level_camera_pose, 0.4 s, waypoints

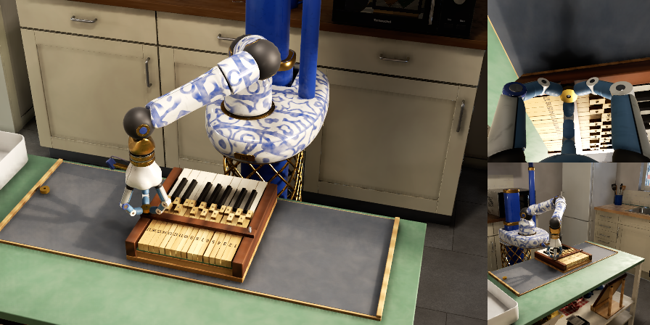R -234 1112 1467, 0 100 0, 81 0 59, 21, tips 0 -19 132, 16 7 132, -16 9 132. Base. Camera 1197, 0 55 83, 100 -1 0
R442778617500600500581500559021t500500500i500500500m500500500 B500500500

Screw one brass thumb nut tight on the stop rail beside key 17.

R442778617500600501558499582027t500496500i503502500m497502500
